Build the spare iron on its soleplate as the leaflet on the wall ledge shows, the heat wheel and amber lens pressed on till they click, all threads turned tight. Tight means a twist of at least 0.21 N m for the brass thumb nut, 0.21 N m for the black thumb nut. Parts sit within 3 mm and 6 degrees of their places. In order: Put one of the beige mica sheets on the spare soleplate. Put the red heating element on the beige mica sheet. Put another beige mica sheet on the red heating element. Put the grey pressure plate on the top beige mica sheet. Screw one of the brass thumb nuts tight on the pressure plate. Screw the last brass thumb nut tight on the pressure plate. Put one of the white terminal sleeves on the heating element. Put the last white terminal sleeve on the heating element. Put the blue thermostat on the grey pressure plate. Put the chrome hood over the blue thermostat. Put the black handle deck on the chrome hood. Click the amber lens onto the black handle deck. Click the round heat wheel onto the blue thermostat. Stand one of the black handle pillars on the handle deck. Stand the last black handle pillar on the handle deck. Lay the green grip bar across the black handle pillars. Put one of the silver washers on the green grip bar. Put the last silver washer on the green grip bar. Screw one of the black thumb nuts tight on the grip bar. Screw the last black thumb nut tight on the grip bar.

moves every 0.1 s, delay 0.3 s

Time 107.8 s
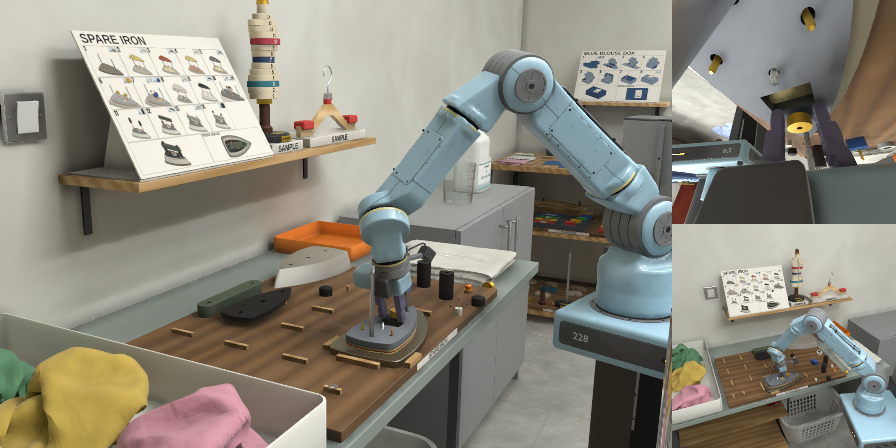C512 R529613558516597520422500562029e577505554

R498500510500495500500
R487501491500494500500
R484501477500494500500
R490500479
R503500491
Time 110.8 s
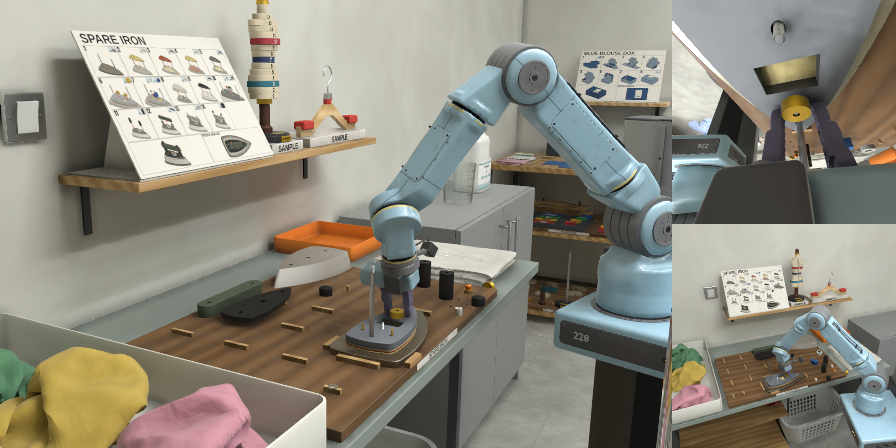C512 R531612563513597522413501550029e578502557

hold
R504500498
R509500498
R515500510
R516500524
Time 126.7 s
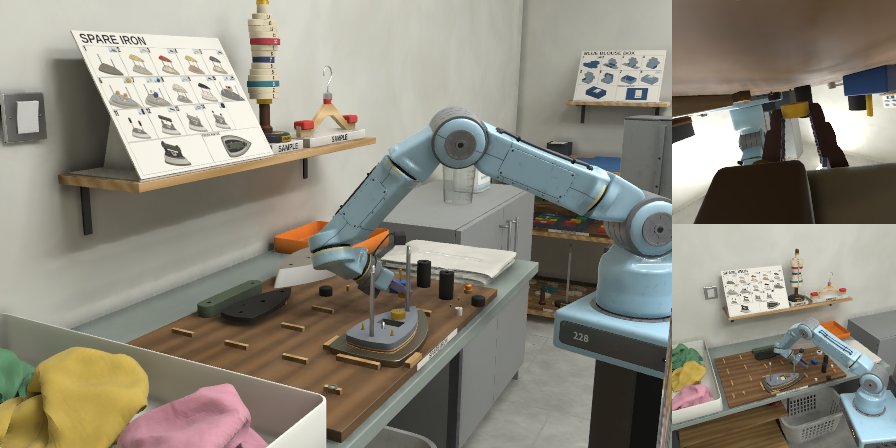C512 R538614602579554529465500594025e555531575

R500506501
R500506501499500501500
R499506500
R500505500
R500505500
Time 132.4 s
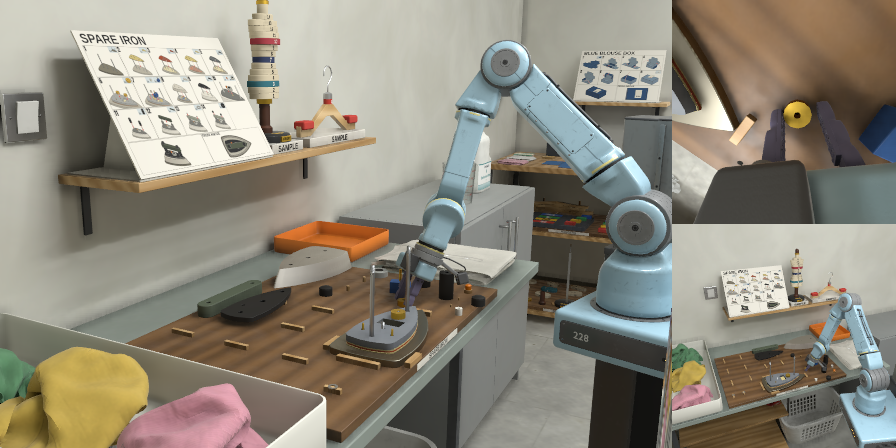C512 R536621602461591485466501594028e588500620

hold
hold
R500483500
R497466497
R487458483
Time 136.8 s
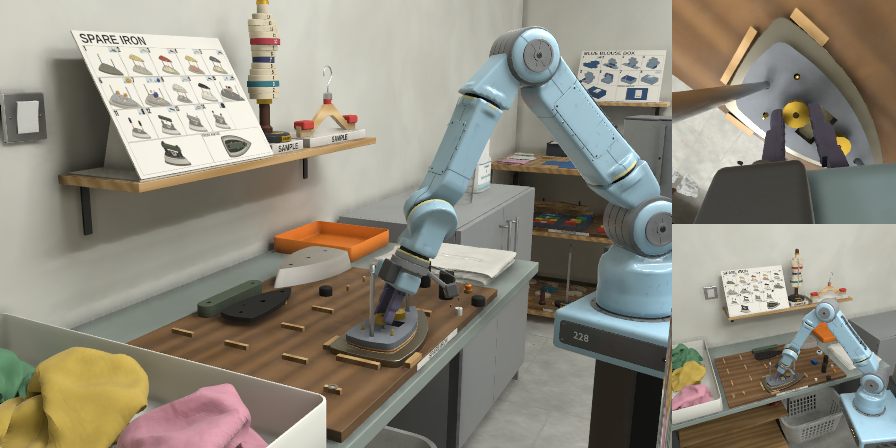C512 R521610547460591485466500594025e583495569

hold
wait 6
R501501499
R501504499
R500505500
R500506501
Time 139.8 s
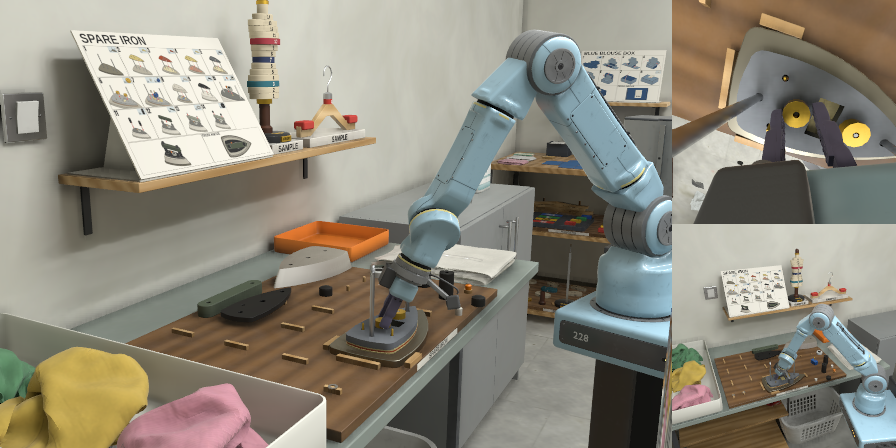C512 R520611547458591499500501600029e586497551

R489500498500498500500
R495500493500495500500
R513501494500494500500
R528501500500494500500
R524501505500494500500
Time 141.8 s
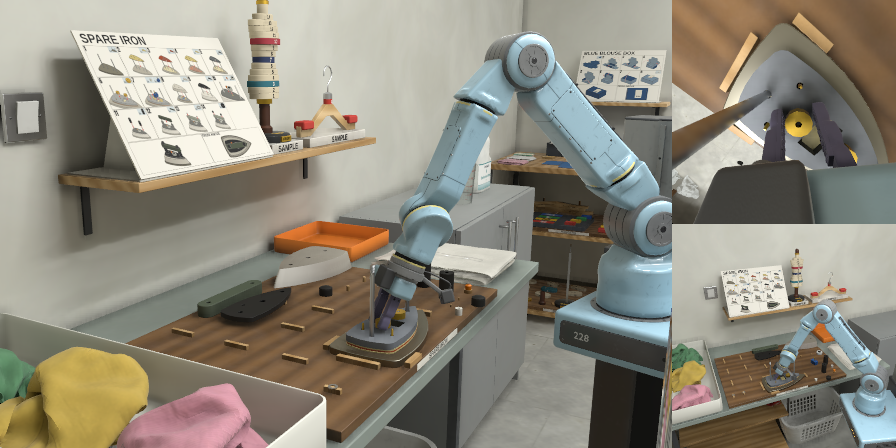C512 R517612546460591485466500594029e580497568

R523500511
R504500508
R483500501
R473500492
R479500489500500500500
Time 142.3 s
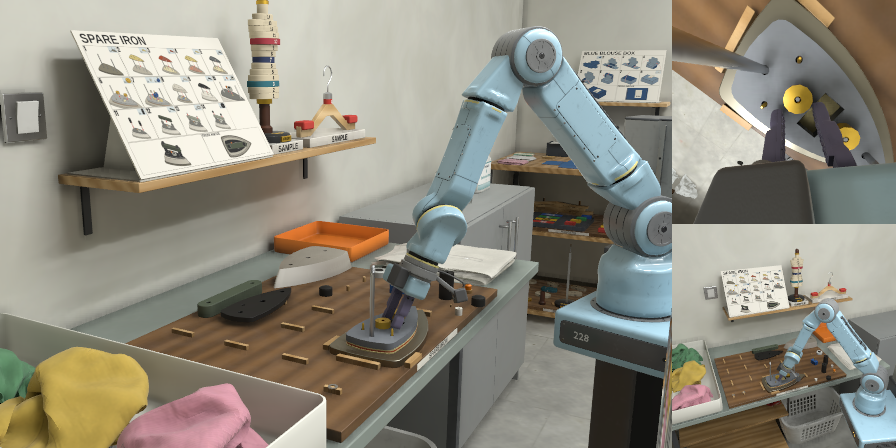C512 R525612548460590485466500594029e583495567

R496501492
R517499498
R528499508
R522500511
R505500508
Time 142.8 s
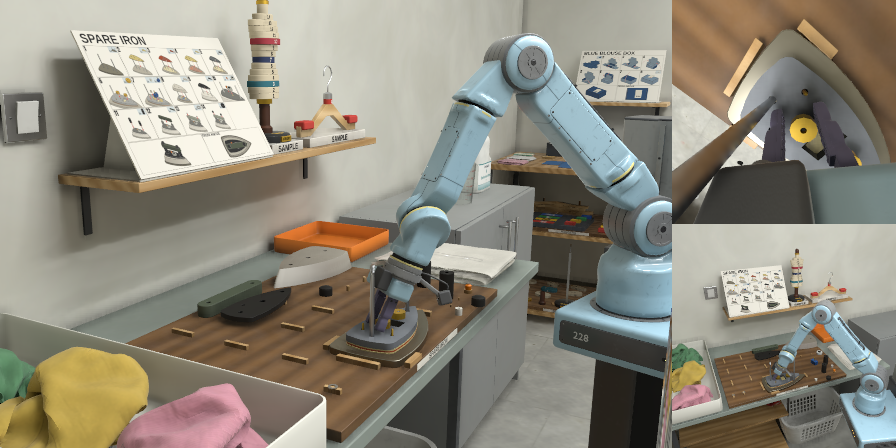C512 R518612544460591485466500594031e580498567

R484500501
R473500492
R478501490
R496501491
R517499498
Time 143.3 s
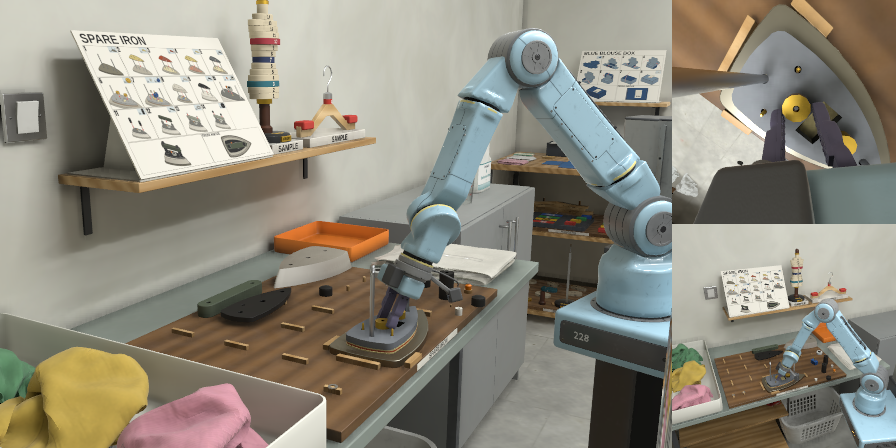C512 R521612547461591485465501594029e582496569

R528499508
R522500511
R505500508
R483500501
R473500493
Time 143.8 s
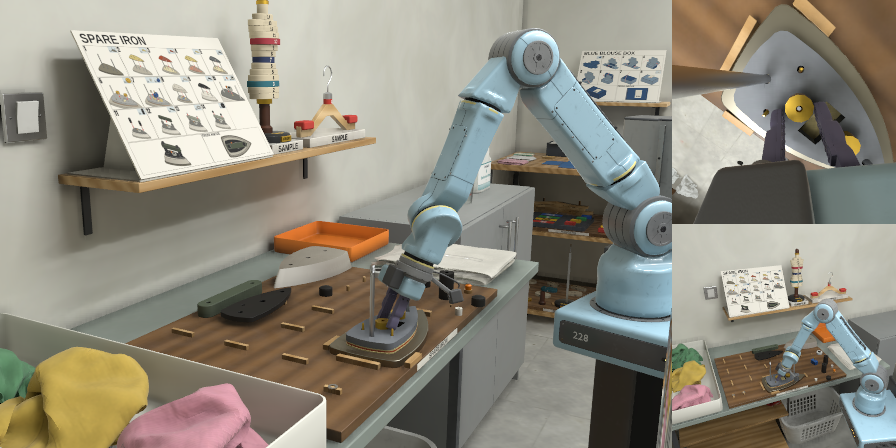C512 R524612547460591485466500594030e582496567

R477501495
hold
R499500501
hold
R500500500
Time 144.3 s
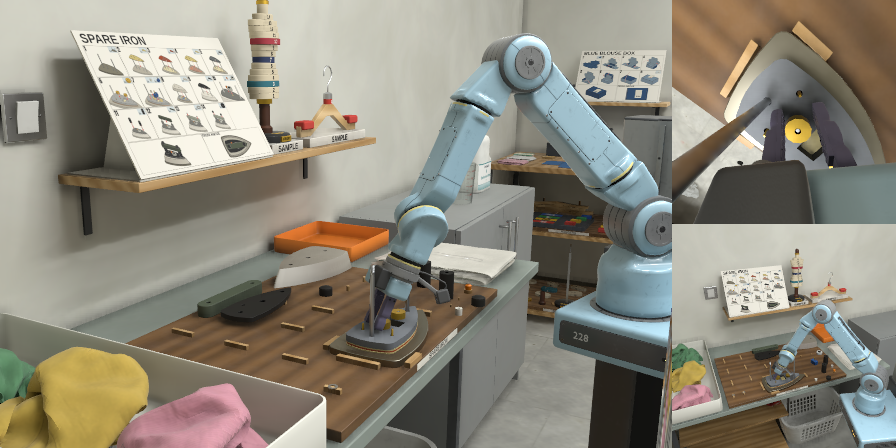C512 R517612546461591485465501594029e579498569

R502500496
R506500492
R518500498
R527499508
R521499511
R504500508
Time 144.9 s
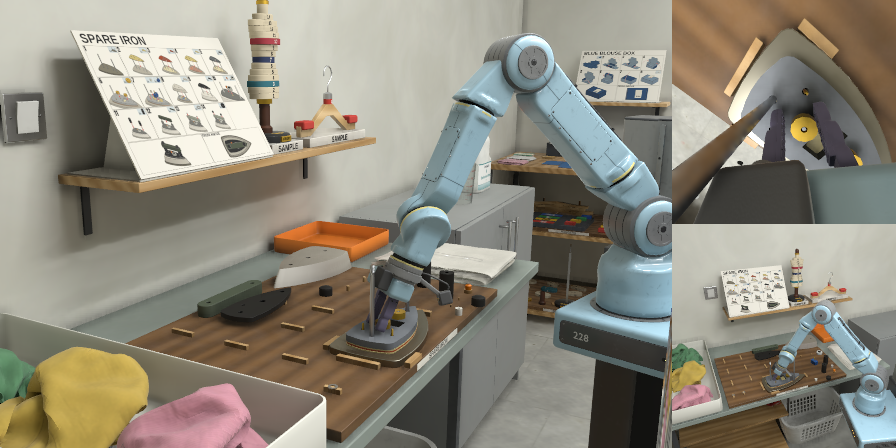C512 R517612544461591485466501594030e580498567

R484501501
R473500492
R478500489
R496500492
R517499498
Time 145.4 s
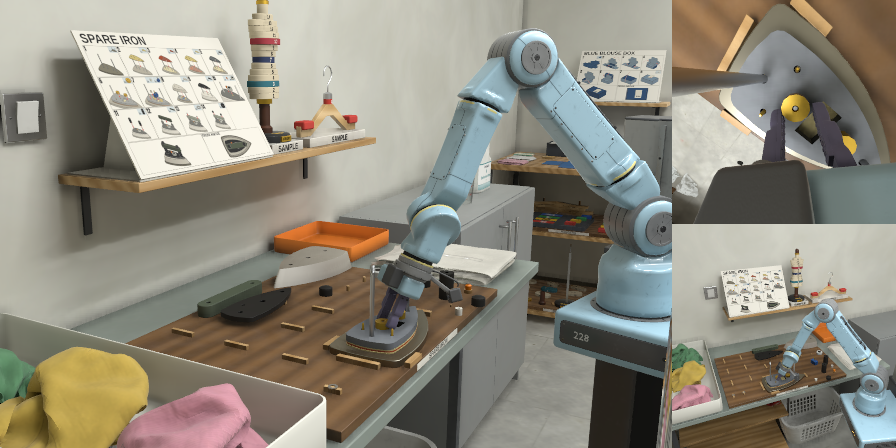C512 R521612547461591485465501594029e582496569

R528500508
R522500511
R504500508
R483501501
R473501492
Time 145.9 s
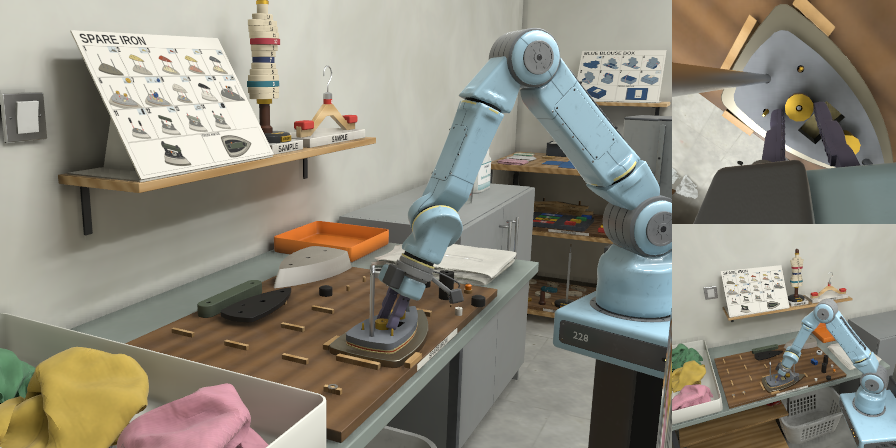C512 R523612547460591485466500594030e582496567

R479500489
R497500492
R517499499
R528500508
R522500511
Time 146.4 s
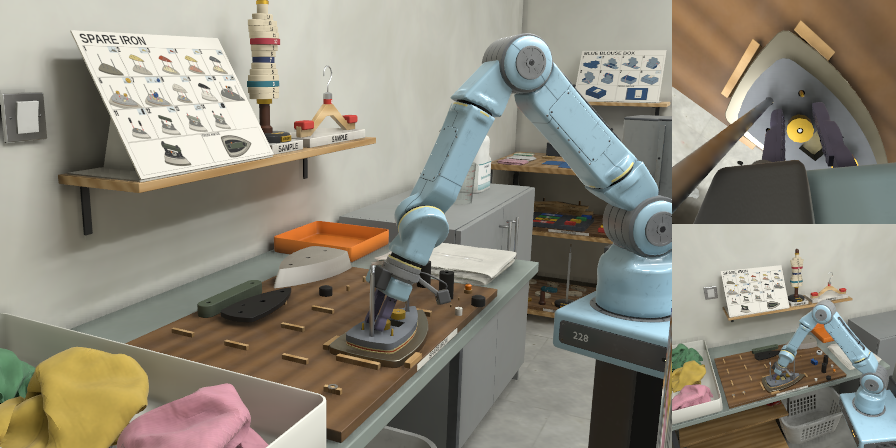C512 R517612545461591485466501594029e580498568

R504500508
R483501501
R473501492
R479500489
R496500492
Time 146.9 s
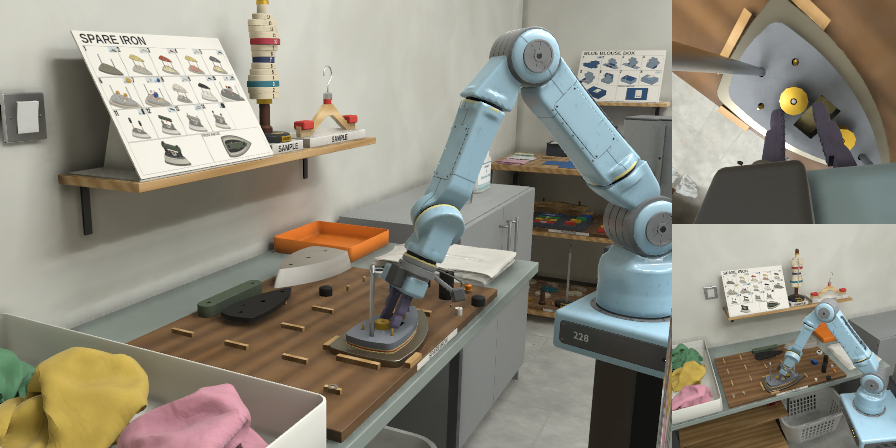C512 R523612548461591485465501594029e583495569

R517499499
R528500508
R521500511
R504500508
R484501501
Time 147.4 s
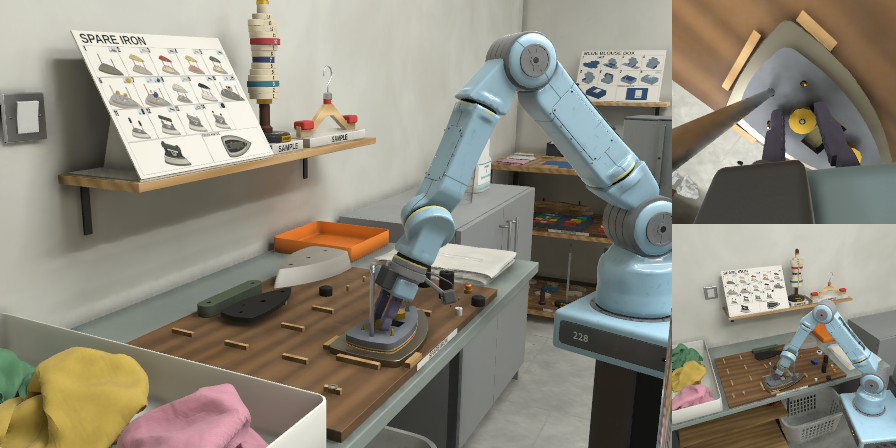C512 R521612546460591485466500594030e581497567

R473501492
R479500489
R497500491
R517499499
R527500508
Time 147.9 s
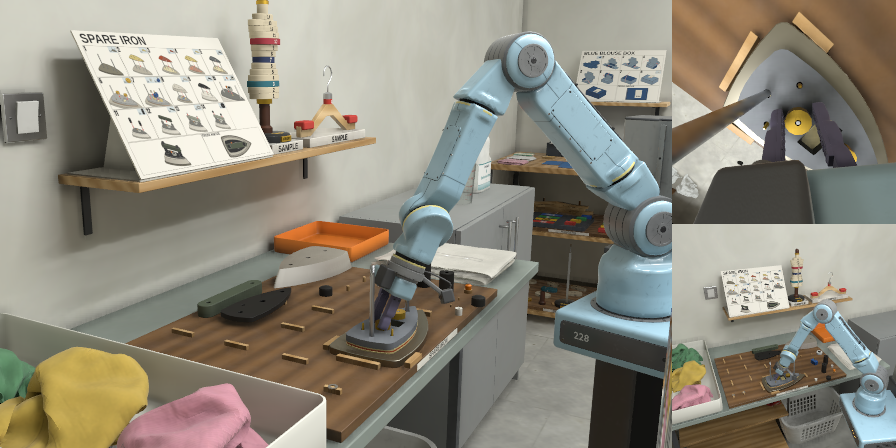C512 R517612546461591485466501594029e580497569

R522500511
R505500509
R484501501
R473501492
R477501489
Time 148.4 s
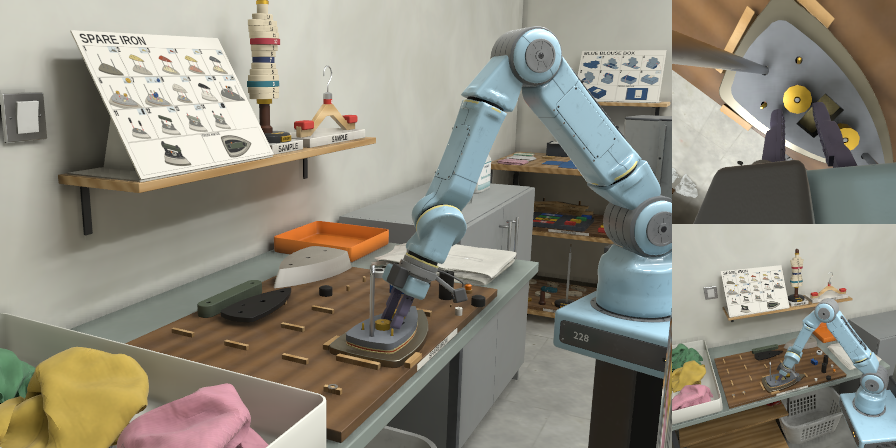C512 R524612547460591485466500594029e583495568

R495501491
R517499498
R527499508
R524501512
R507500509
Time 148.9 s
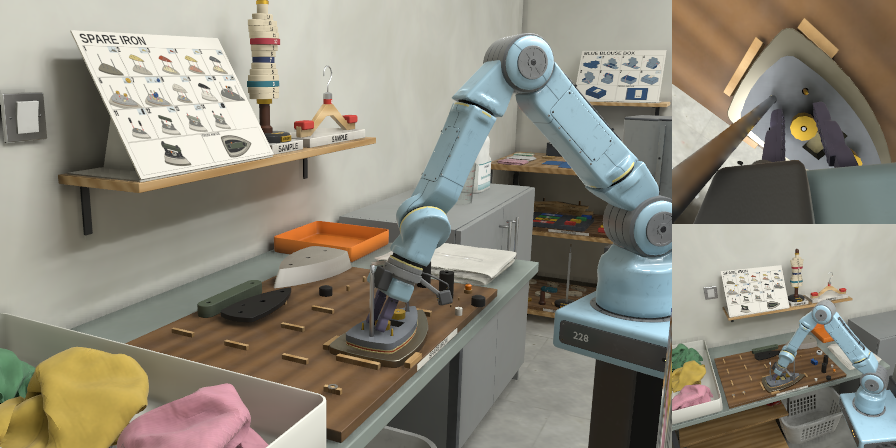C512 R517612544461591485466501594030e580498567

R492501502
R487500494
R487500494
hold
hold
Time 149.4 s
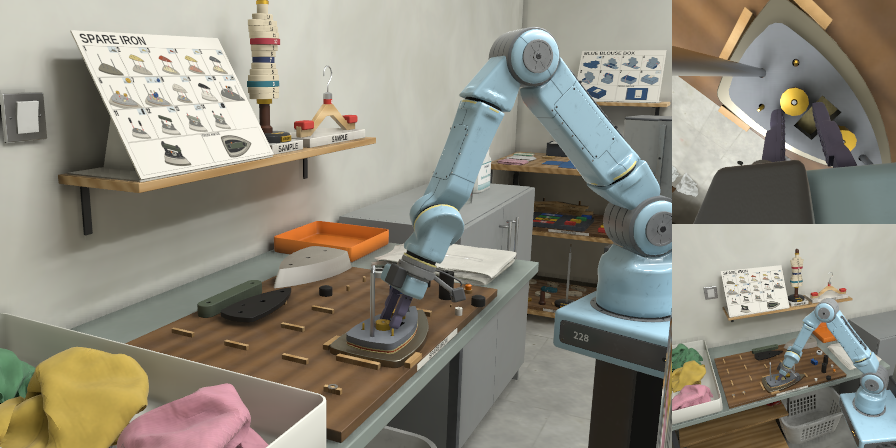C512 R523612548461591485466501594029e582496569

hold
R500500500500500500471
hold
hold
hold
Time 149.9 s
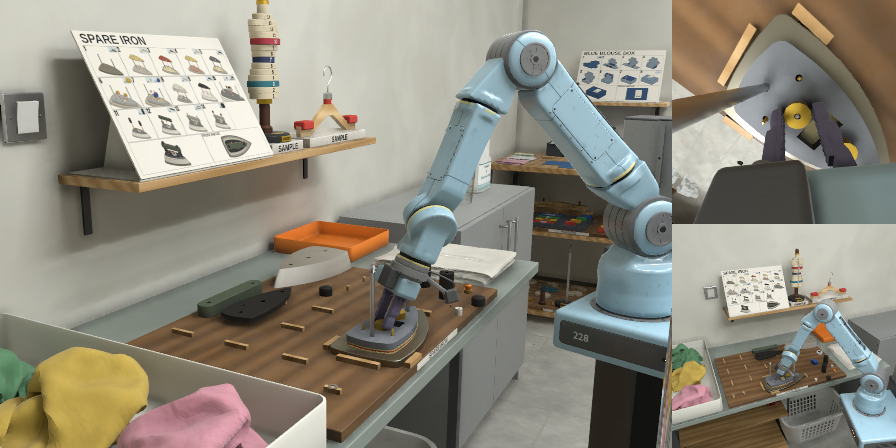C512 R521612546461591485466500594029e581497568

R500500500500501500500
R499500499500508500500
R498500499500517500500
R498500499501520500500
R498500499500519500500
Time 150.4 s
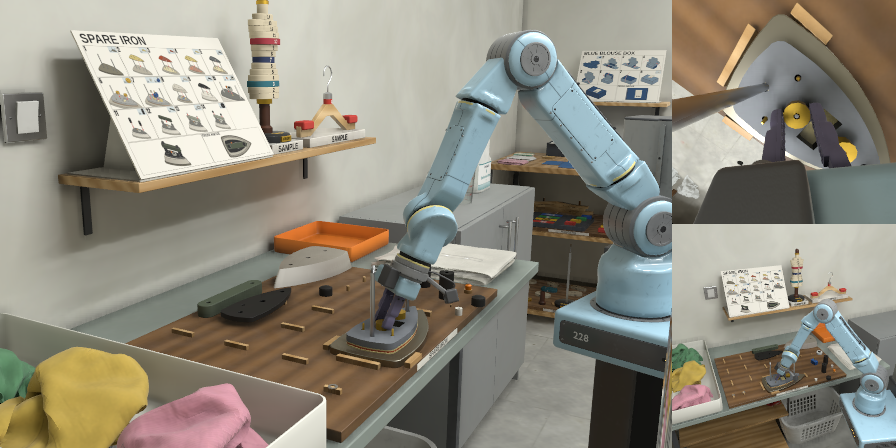C512 R520612547460591486468501595026e581497568

R499500499500513500500
R500500500500500500500
hold
hold
hold
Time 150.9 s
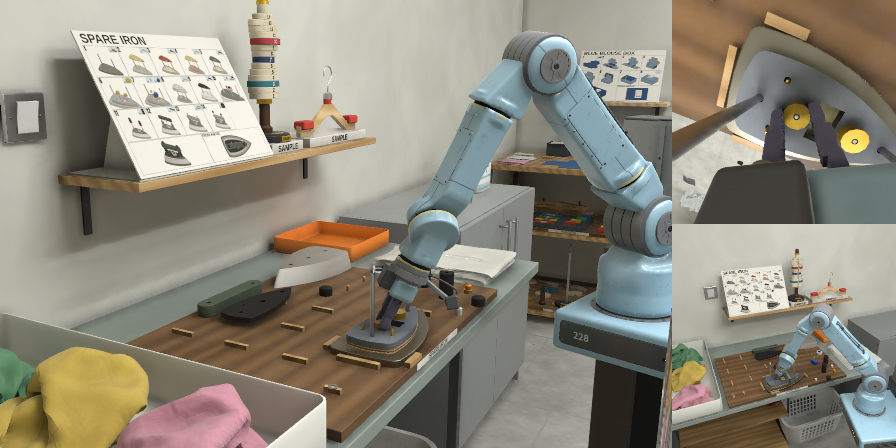C512 R519612547458591498493500600025e585498553

hold
R500500500500500500500
R500500500500502500500
R499500500500505500500
hold
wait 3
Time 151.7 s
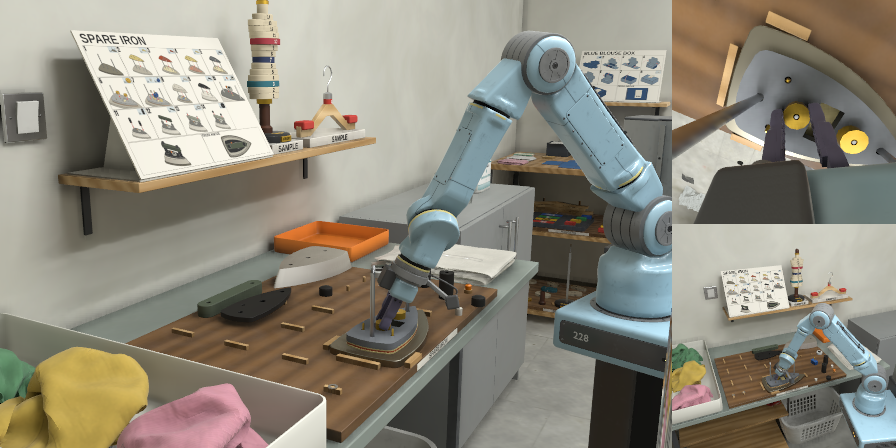C512 R519612547458591497493500600025e585498553

hold
hold
R500500500500502500510
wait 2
R500500500
hold
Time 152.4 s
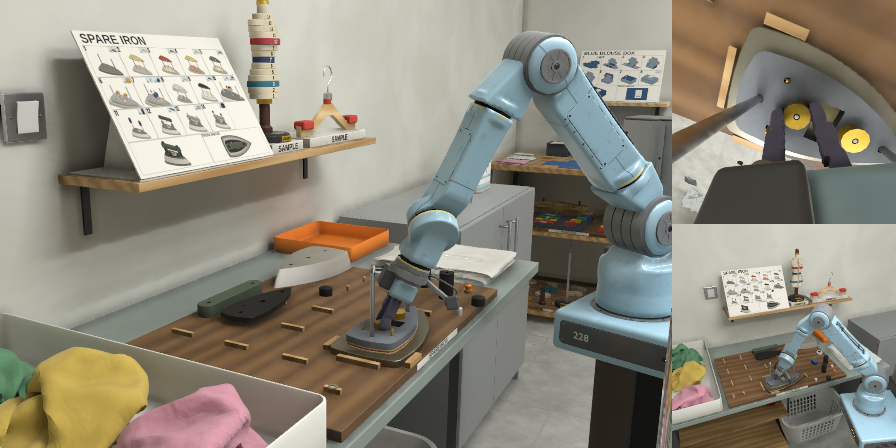C512 R519612547458591498495500600026e585498553

hold
R500483499
R502465500
R512452508
R524453515500499499487
R538467516500496497500
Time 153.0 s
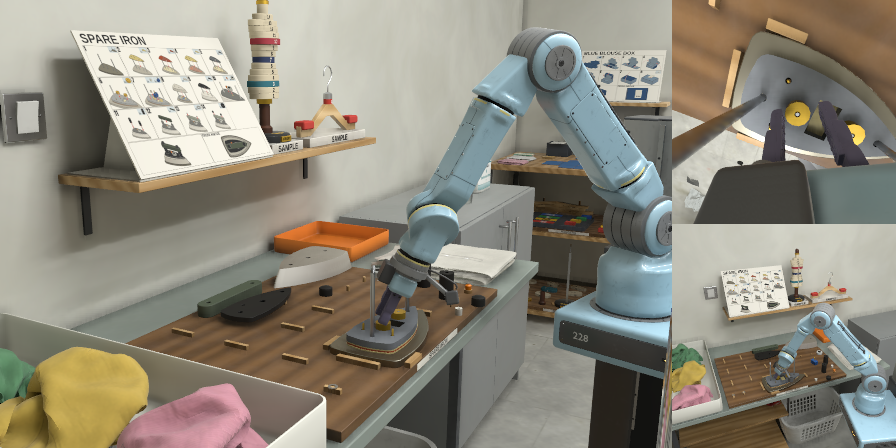C512 R519607546458591499496500600035e587496552

R546488514500493494500
R539505517501488490500
R528515522503484488500e495499526
R522520524503482486500e487504521
R524524528505478483500e481507520
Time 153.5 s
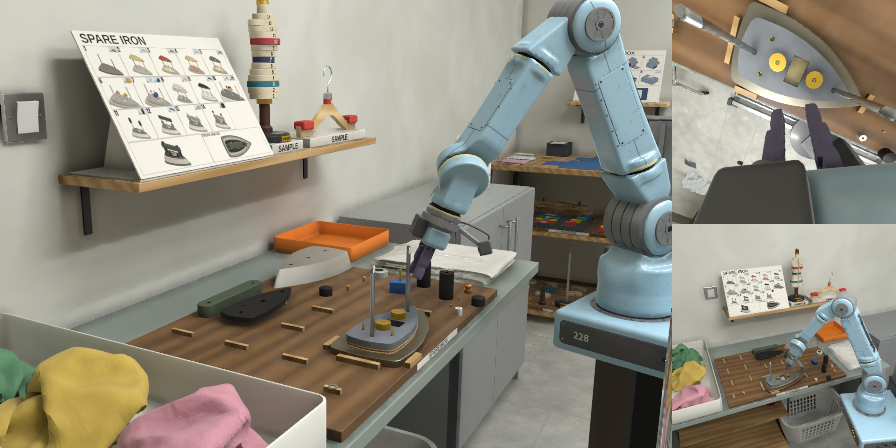C512 R535590553462592496491500600022e606481564

R524527535507475482500e476511518
R524528539509473482500
R524527539511473482500
R523525538514473484500
R522522536515473486500
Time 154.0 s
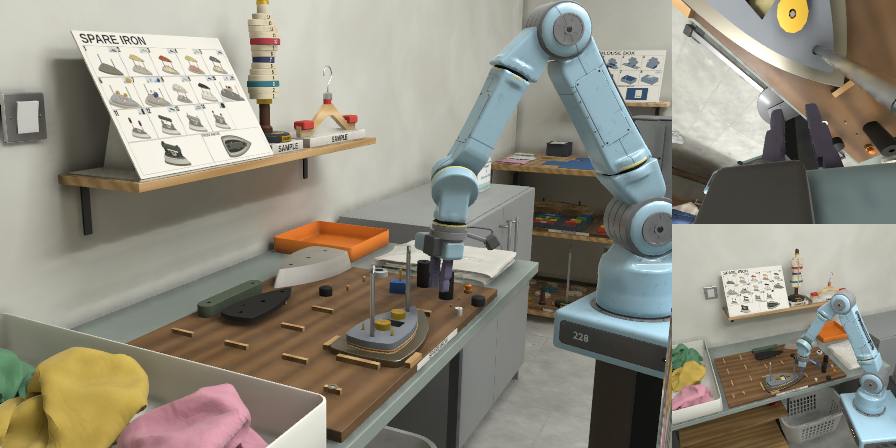C512 R550603570494600497450500587022e599484576

R520516529514477489500
R515509520512482492500
R508504510507489496500
hold
hold
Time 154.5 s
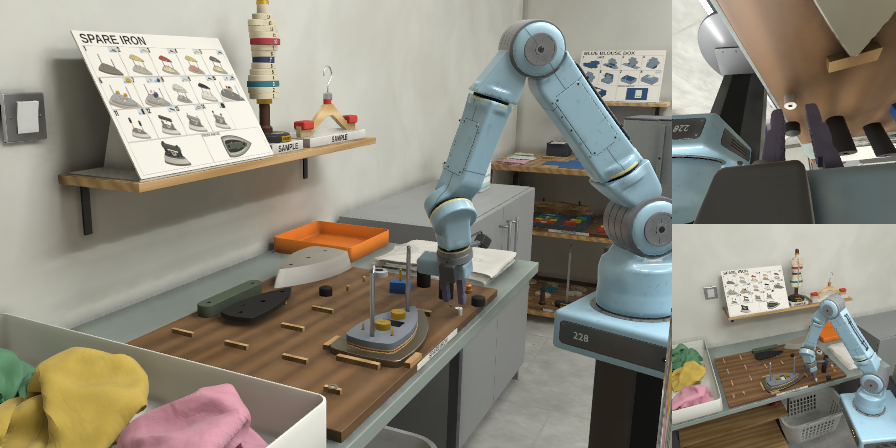C512 R562615588516596525416500555022e587491573

hold
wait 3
R500506500501501500500
R501511500
R500512499
R500510500
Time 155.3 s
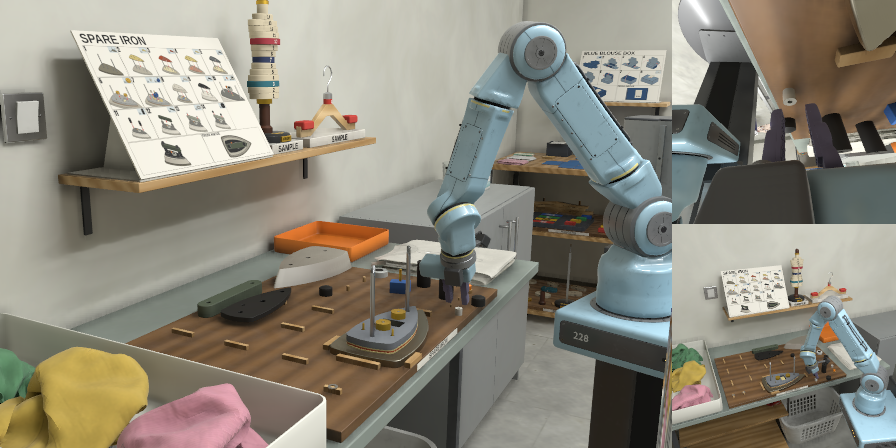C512 R564615590517594529413500549022e586492570

R500507500
R500503500500500500489
hold
R499500500
hold
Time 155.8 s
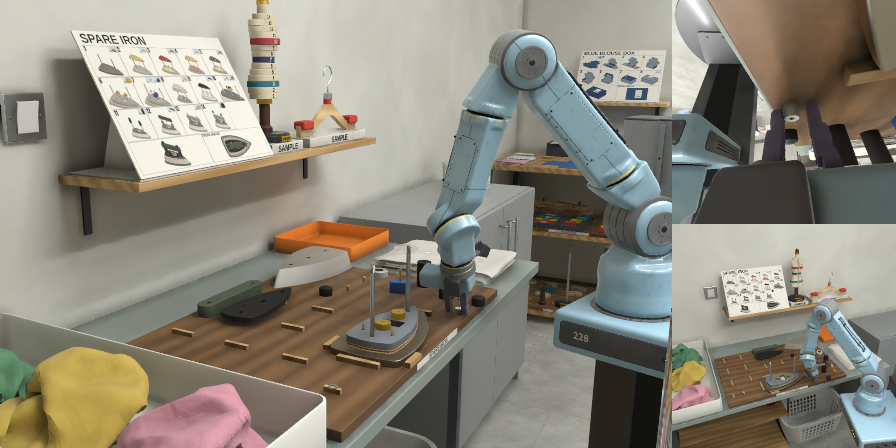C512 R564621590517594530413500550022e582496568

R499500500500500500495
hold
hold
hold
R501483500
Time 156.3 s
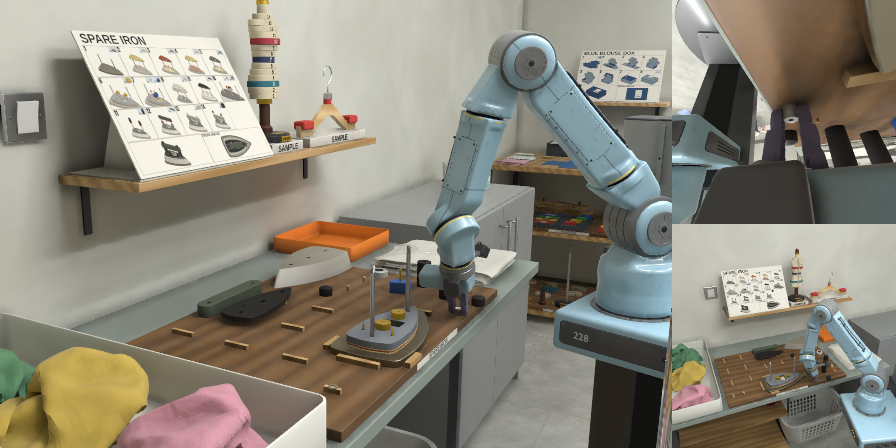C512 R563621590517594530413500550014e581497568

R499467496500497500500
R493467476499482500500
R485476453500467499500
R483482442500465500500
R483485443500470500500
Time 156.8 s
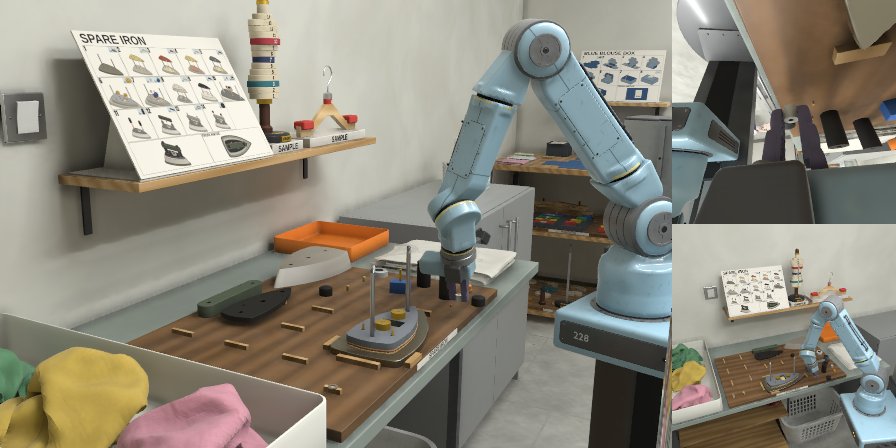C512 R563612588515594531411500545014e588491569

R480489445500473500500
R474492445499475500500
R465496453499480500500
R456499461499484500500
R449506473500489500500
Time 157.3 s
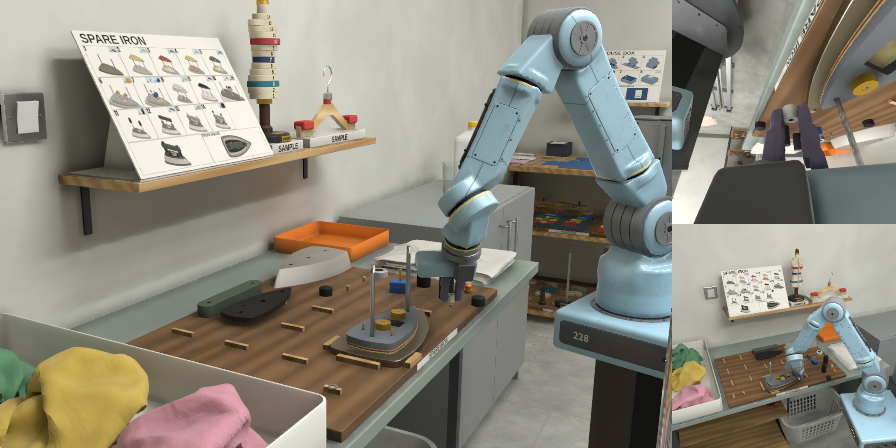C512 R552603557496594535401500488014e596488558

R449511484500491500500
R465513492499487500500
R484510498499484501500
R496505501500489501500
hold
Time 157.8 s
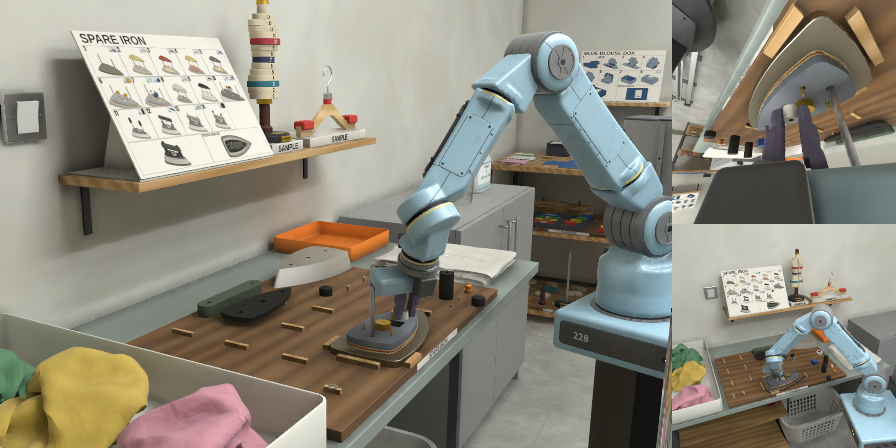C512 R530604542488594533407501464014e585498552

R500501500
hold
hold
hold
hold
R499500501
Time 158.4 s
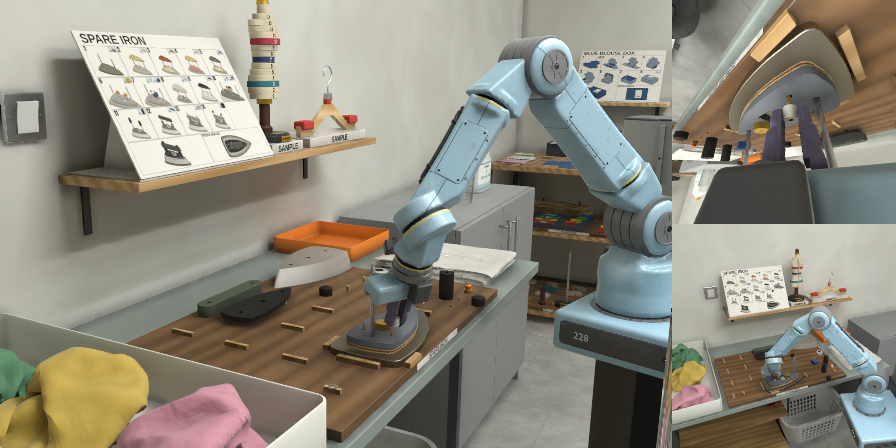C512 R526607541483594530413500450014e583500552

R498501503
R498502505
R498502505
R499503503
R500505501
R500506500
R500506500
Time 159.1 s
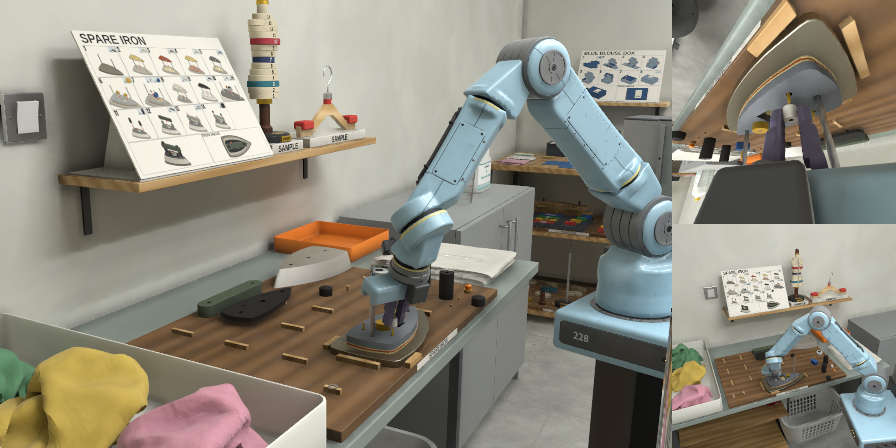C512 R525608543483594530413500450014e582500553

R500505500
R500505500
R500506500
R500505500
hold
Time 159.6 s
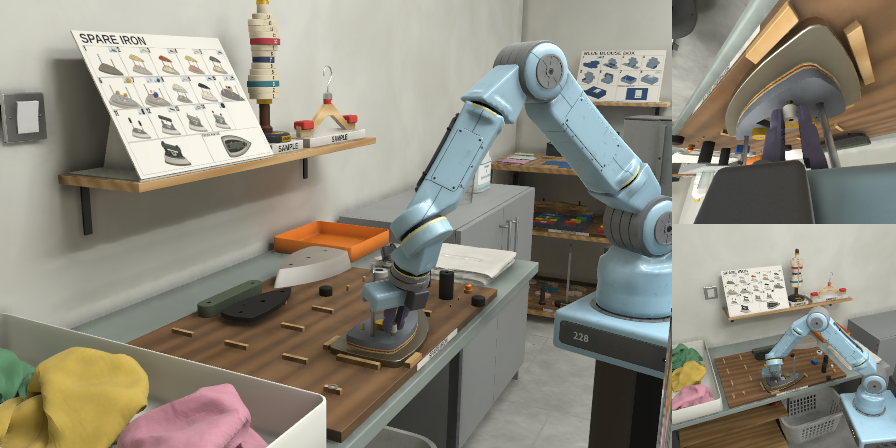C512 R525611543483594530413500450014e581501552

hold
hold
R500500500500500500510
R500500500500500500507
hold
hold
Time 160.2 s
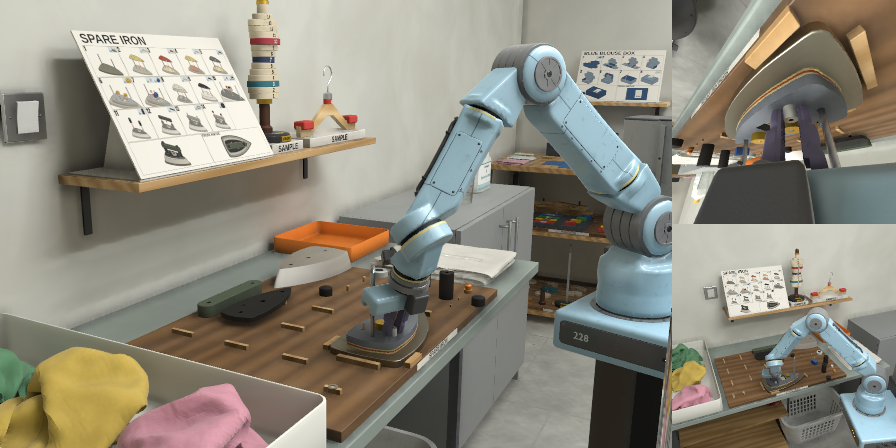C512 R525612543483594530413500450014e580502552

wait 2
R501481501
R502462501499501499500
R507449504494505497500
R512449508491509495500
R525461521492507496500
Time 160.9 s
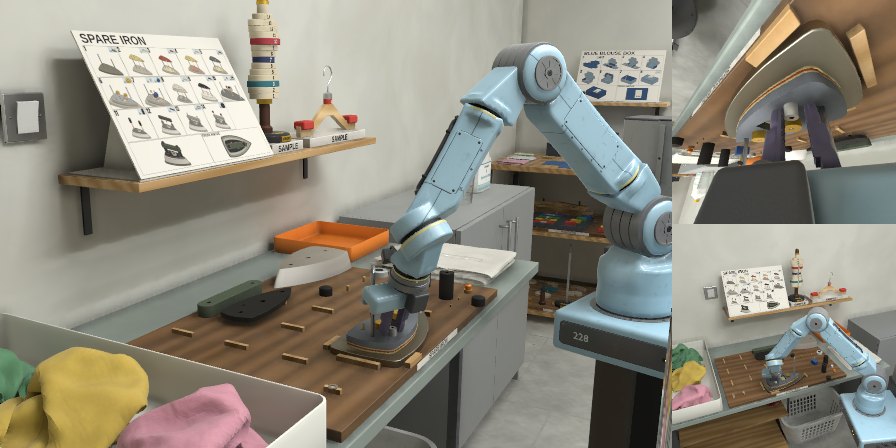C512 R525612543483594530413501450021e582501552

R538479533495504498500
R540494543496504498500
R535502549496505497500
R529506554494506497500
R524507555492507497500
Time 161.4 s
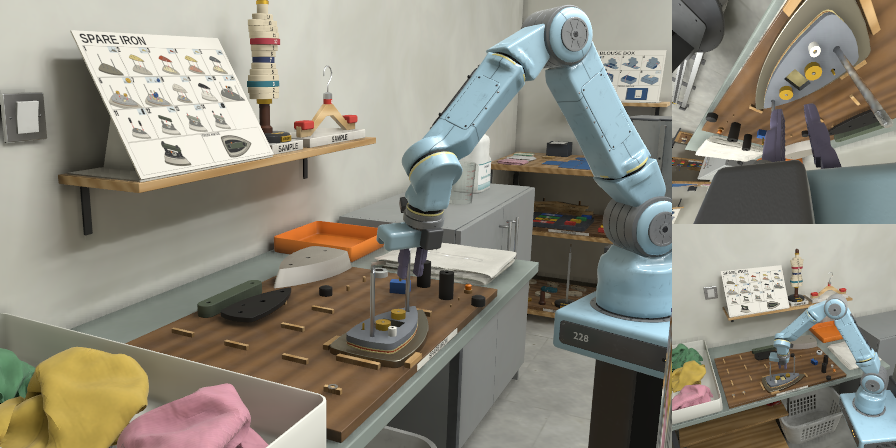C512 R536588552490597520409500459021e597485567

R520509556491508497500
R518509556491508497500
R517509557490509497500
R515509557490509497500
R513510557490509498500
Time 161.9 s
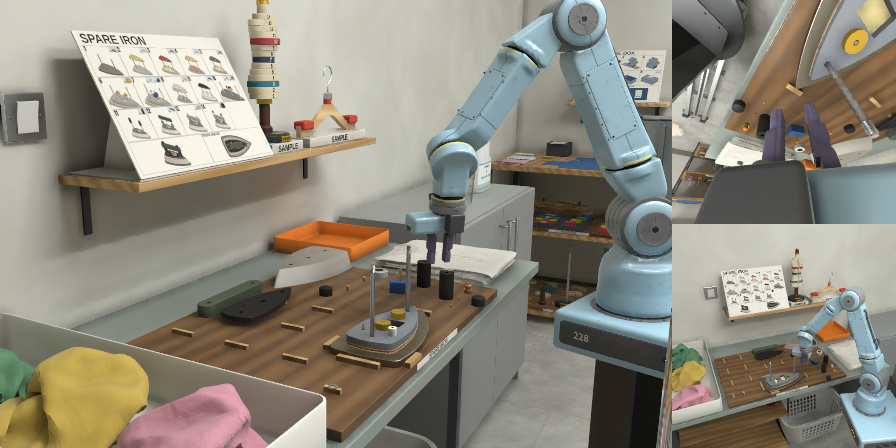C512 R551590578496599510405500469021e607479583

R513511557490509498500
R514513557490509498500
R513517555490509499500
R512524551490508500500
R510531543492507500500
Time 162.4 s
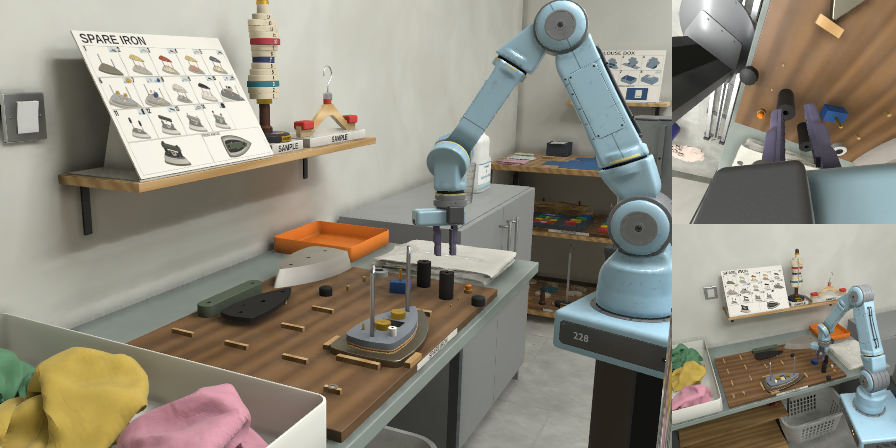C512 R561596612501599489401500487021e609482604

R506535525496504499500
R502534508499501500500
R500521499
hold
hold
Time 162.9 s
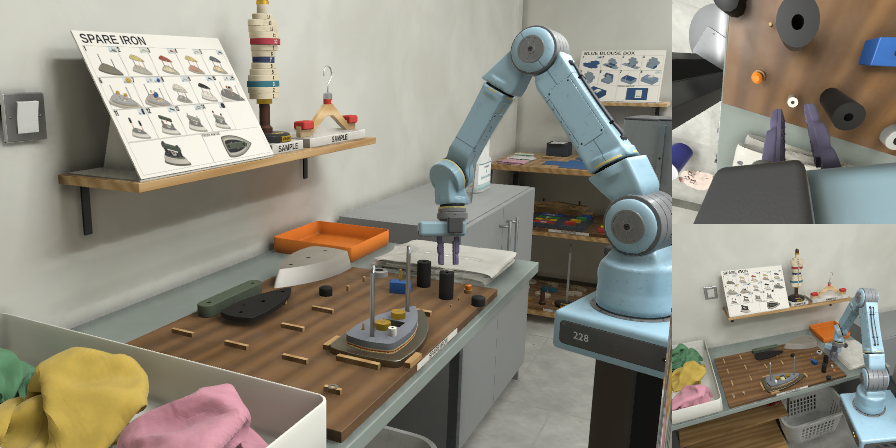C512 R567608636500597474400500500021e606493629

hold
R500500500
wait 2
R499503501
R499507501
R499511501
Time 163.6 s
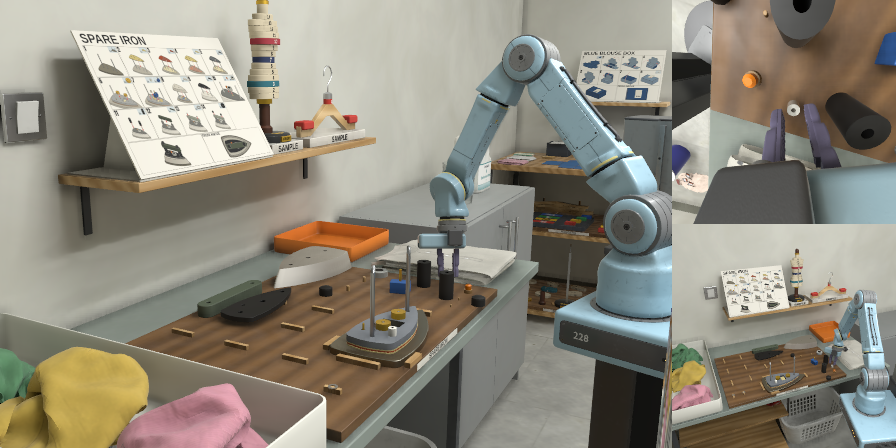C512 R567616636500597474400500500021e604496632

R500512500
R500508500
R499504500500500500490
hold
R499501500
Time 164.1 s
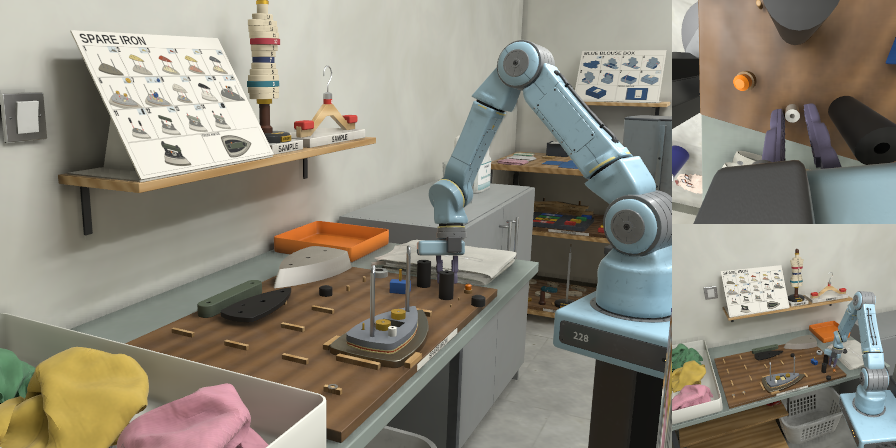C512 R567620637500597474400500500021e602499634

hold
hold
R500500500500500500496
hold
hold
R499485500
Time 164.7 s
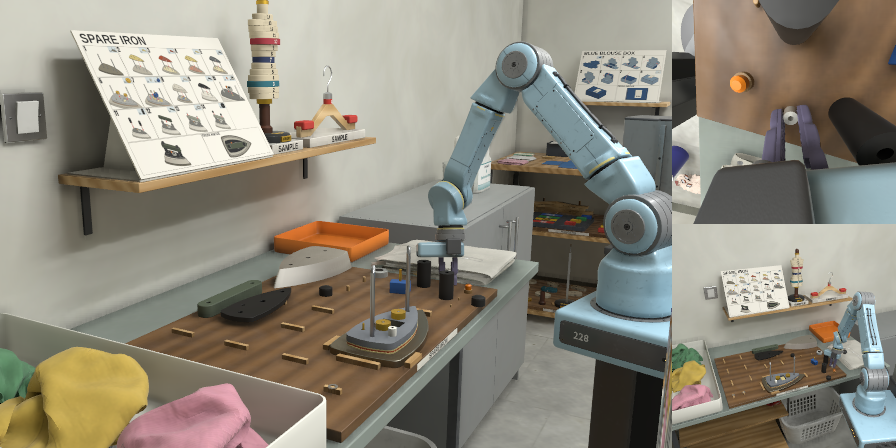C512 R566621637500597474400500500014e601500634

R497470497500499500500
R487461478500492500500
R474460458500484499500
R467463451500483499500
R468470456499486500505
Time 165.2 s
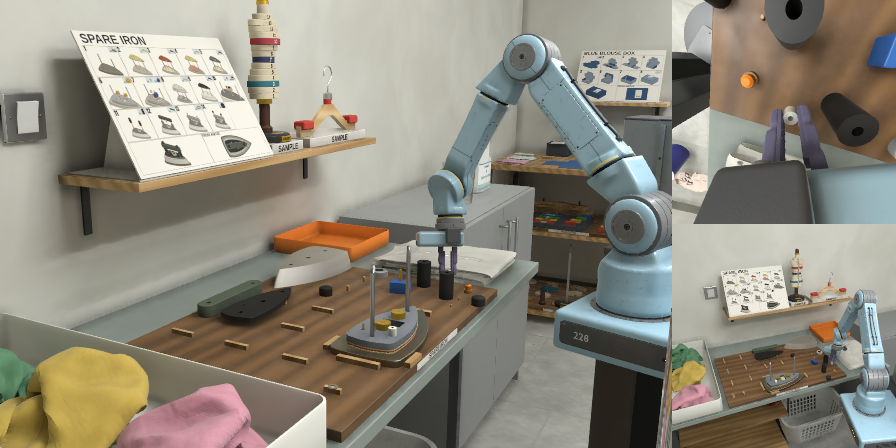C512 R565613635500597474400500498013e604496631

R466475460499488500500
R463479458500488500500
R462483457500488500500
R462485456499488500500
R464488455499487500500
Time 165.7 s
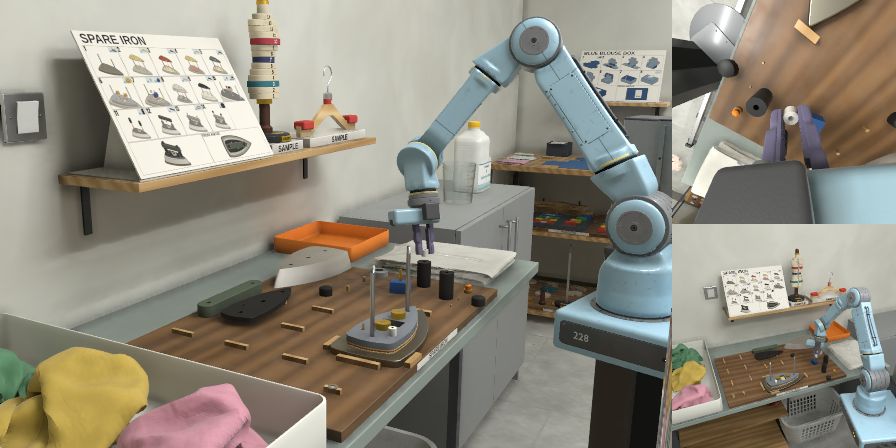C512 R549596613507597475404500473014e601489614

R468491452500486500500
R474496449500484501500
R480501445500482501500
R485510444500480500500
R487519446500479500500
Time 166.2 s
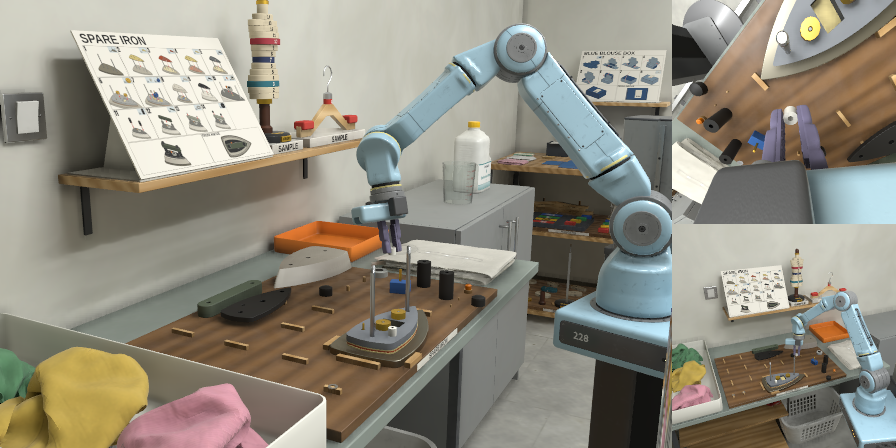C512 R529588589514596477413501450013e589493604

R485529452499481500500
R484534460499483501500
R485534469500486501500
R488527477500490500500
R493515489500495500500
